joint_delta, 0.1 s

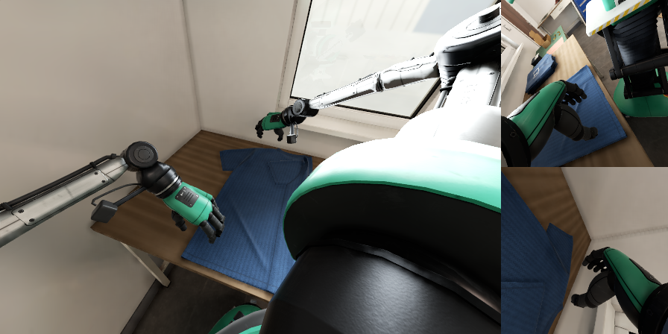R joints 14 120 -45 103 133 -8 -61, 433 -594 967, 22 -45 -86, 90 43 0, 66, tips 15 6 125, 21 87 125, 4 87 125, -13 87 121, -27 88 109. L joints 83 2 -87 82 113 -81 -78, 313 -145 931, 1 0 -100, 90 43 1, 65, tips 15 -7 125, 21 -87 126, 4 -87 126, -13 -87 122, -27 -89 109. Torso joints 275. Base. Head -48 38. Camera 99 -64 1337, 47 -59 -66, -74 -67 7

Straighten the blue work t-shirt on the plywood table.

R504478507483499485495501t500499500i500500500m500500500r500499500l500501500 L500500500499500500499501t500500500i500500500m500500500r500501500l500499500 B500500500 E500500
